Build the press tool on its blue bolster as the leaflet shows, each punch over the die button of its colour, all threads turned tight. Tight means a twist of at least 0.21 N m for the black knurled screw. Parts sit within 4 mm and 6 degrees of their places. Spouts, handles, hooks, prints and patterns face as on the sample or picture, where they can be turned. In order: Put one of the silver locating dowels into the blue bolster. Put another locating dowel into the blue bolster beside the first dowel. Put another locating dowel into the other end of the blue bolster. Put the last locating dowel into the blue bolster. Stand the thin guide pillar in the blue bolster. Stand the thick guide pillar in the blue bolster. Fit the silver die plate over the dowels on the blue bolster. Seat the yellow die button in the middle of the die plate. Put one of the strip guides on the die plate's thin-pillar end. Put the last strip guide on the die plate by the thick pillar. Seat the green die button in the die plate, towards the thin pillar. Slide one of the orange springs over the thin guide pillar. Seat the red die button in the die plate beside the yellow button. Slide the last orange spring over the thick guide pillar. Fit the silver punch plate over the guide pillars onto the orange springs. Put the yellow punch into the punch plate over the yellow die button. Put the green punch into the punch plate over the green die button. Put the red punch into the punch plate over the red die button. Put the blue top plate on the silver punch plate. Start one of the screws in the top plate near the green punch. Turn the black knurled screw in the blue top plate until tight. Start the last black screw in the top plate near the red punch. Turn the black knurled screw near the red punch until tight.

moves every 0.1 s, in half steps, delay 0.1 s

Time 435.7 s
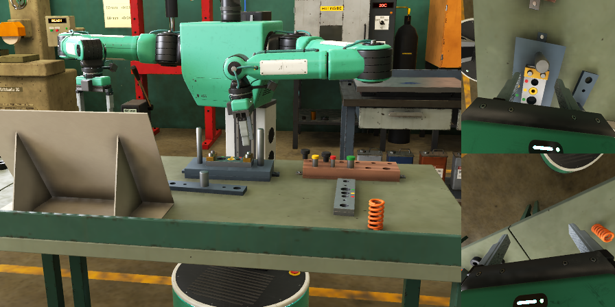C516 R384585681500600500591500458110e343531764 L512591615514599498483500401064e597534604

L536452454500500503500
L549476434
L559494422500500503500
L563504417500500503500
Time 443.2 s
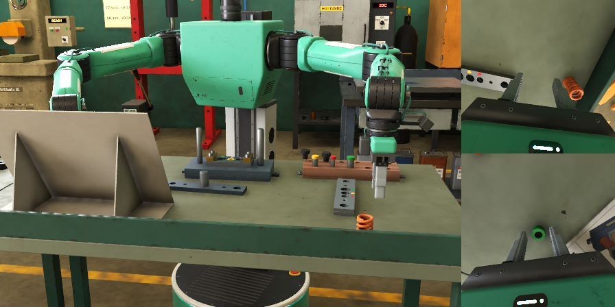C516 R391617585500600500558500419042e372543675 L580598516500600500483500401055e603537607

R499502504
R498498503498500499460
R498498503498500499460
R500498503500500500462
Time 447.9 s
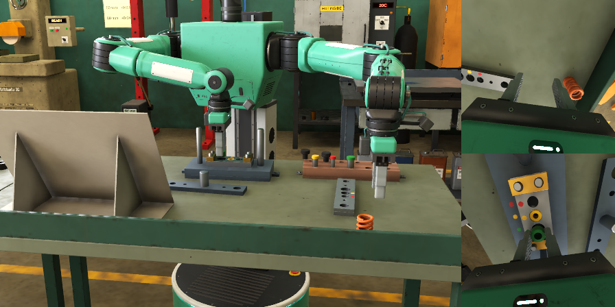C516 R491604618499600500484500401025e407531653 L580598516500600500483500401055e603537607

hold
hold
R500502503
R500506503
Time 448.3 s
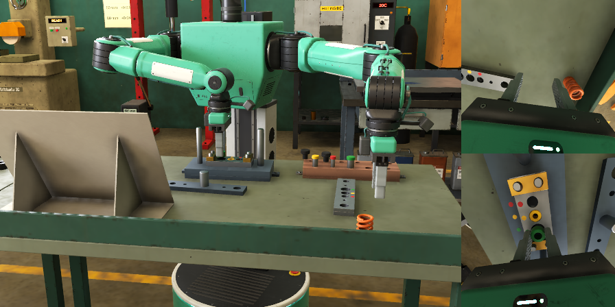C516 R491604618499600500484500401025e407531653 L580598516500600500483500401055e603537607

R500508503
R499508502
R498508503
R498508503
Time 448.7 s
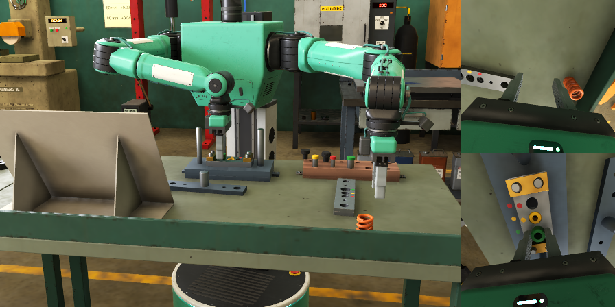C516 R491606618499600500484500401025e407532652 L580598516500600500483500401055e603537607

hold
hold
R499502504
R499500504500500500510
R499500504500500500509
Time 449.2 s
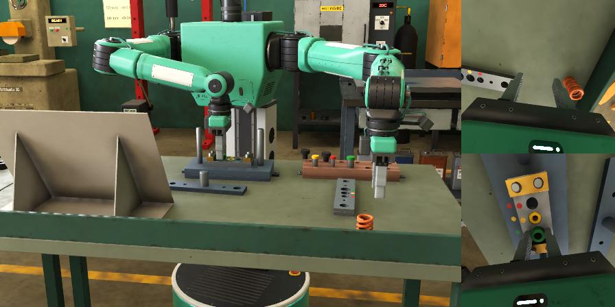C516 R491606618500600500484499401025e407532652 L580598516500600500483500401055e603538607

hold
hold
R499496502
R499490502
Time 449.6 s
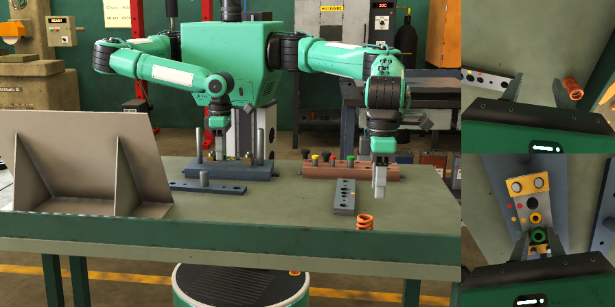C516 R491607618500600500484500401034e407533652 L580598516500600500483500401055e603537607

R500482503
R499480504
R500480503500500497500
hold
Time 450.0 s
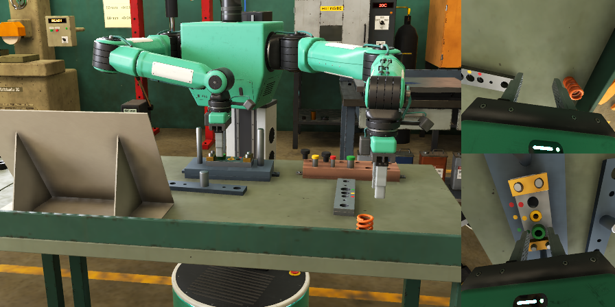C516 R491603618500600500484500401034e407531653 L580598516500600500483500401055e603537607

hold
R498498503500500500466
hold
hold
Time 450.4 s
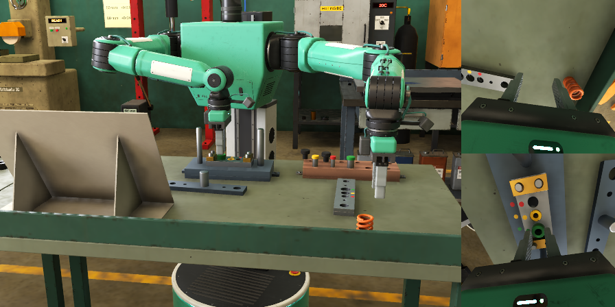C516 R491602618501600500484500401012e406531653 L580598516500600500483500401055e603537607

hold
R499500502
R499506502
R500512503
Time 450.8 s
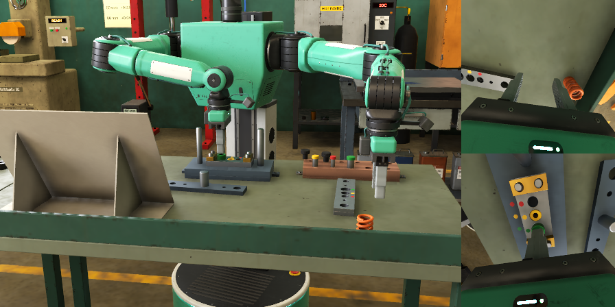C516 R491603618501600500484500401000e406531653 L580598516500600500483500401055e603537607

R500518503
R500522503
R500530503
R500536503
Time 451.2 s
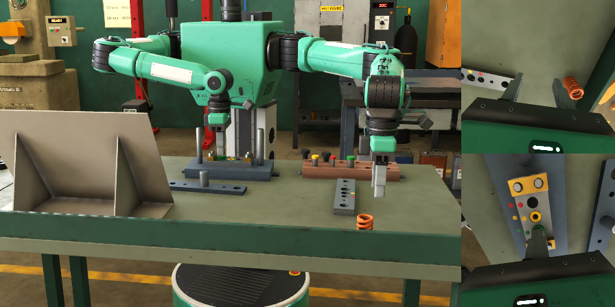C516 R491605618501600499484499401000e406532653 L580598516500600500483500401055e603537607

R500540503
R500536503
R500530503
hold
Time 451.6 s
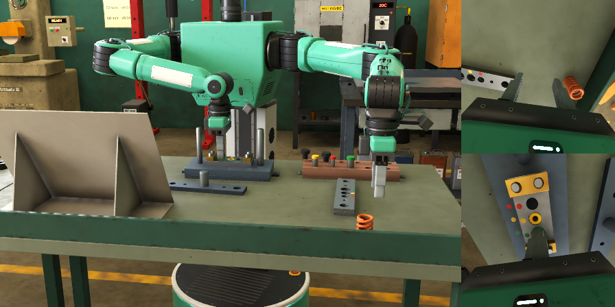C516 R491607618501600499484499401000e407533653 L580598516500600500483500401055e603538607

hold
R500518503
R499502504
R496468505
R492430507
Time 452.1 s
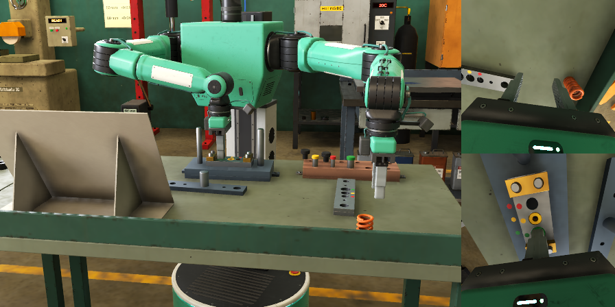C516 R491607618500600500484500401000e407533653 L580599516500600500483500401055e603538607

R480404512
R466402517500500500540
R452416519500500500540
R438436520500500500540
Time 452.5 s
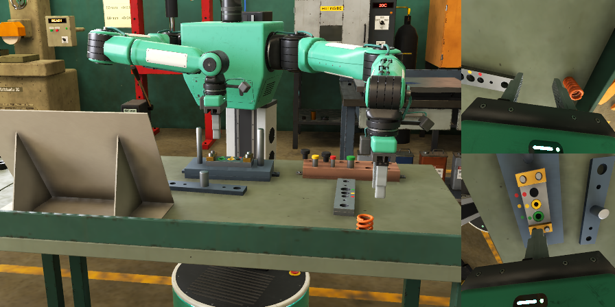C516 R487589620501600499484500401002e401523655 L580598516500600500483500401055e604537607

R421466527500500500531e434478539
R408490532
R402508535
R400520533
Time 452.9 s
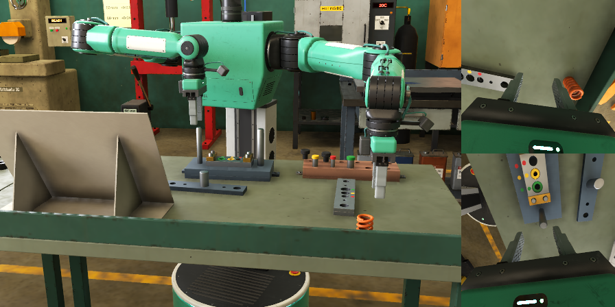C516 R471581625501600499484499401054e386518665 L580598516500600500483500401055e603537607

R401526532
R403528533
R403530533e437516567
R403530533
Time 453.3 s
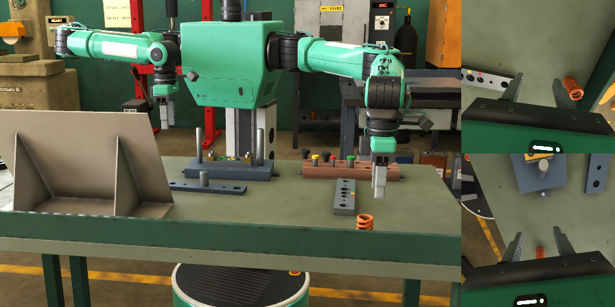C516 R449586632501600499484500401054e368522679 L580598516500600500483500401055e603537607

R403528533
R406528533
R417528529
R433524521
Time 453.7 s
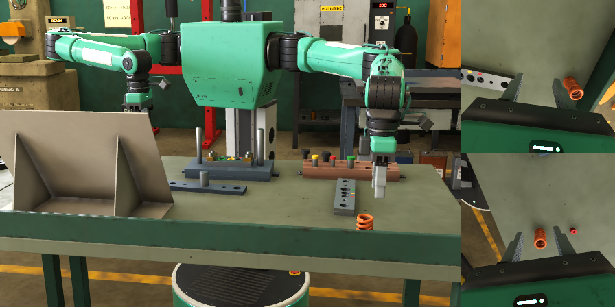C516 R428593639501600500484500401054e355526697 L580598516500600500483500401055e603537607

R459524513e484508530
R481524508
hold
hold
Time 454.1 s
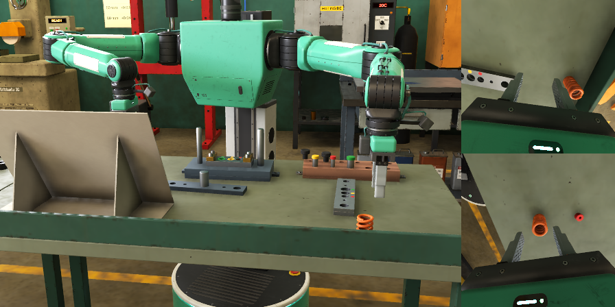C516 R418598642501600500484500401054e350529705 L580598516500600500483500401055e603537607

R500498503
hold
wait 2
R499500502
R500500500
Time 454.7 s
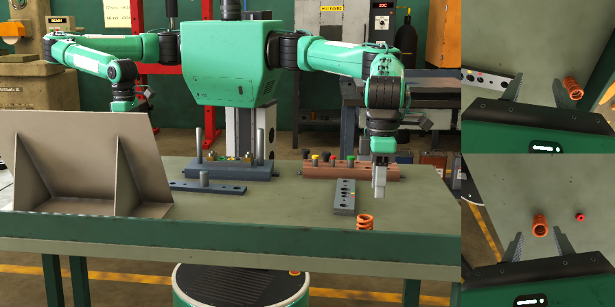C516 R418599642501600500484500401054e350529705 L580598516500600500483500401055e603537607

hold
hold
hold
R498508503
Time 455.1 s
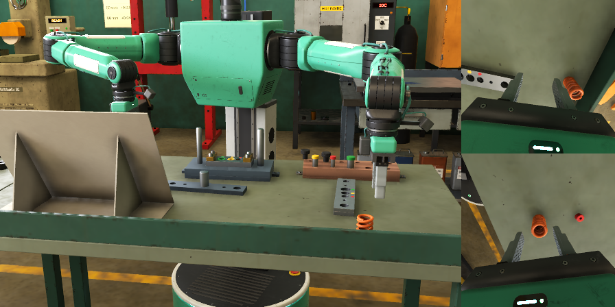C516 R418599642501600500484500401054e350529705 L580598516500600500483500401055e603537607

R496520502499500502500
R494530501
R497536500
R499532502
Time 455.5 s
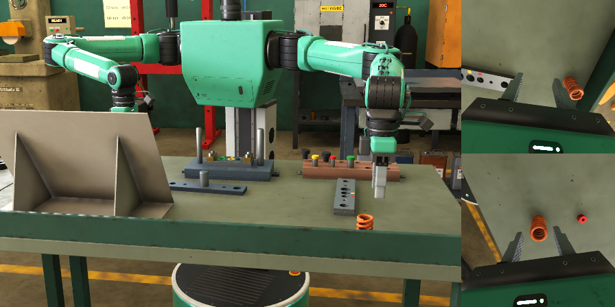C516 R417604642500600500484500401054e350531705 L580598516500600500483500401055e603537607

R499524502
hold
R500502503
R500498503500500500460
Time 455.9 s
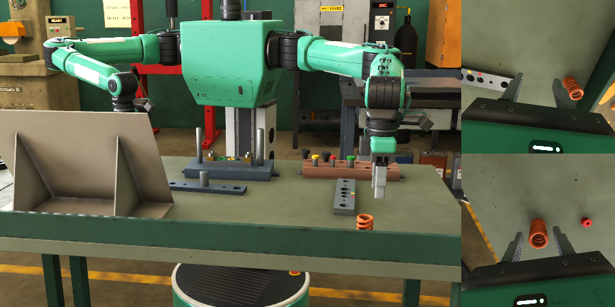C516 R417609642500600499484499401054e351534704 L580598516500600500483500401055e603537607

R499498502500500500460
R499498502500500500460
R499500504500500500467
hold
hold
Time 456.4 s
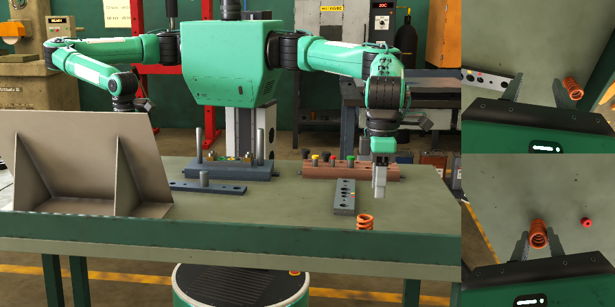C516 R417609642500600500484500401032e351534704 L580598516500600500483500401055e603537607

hold
R499500502
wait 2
R500488503
R504472501
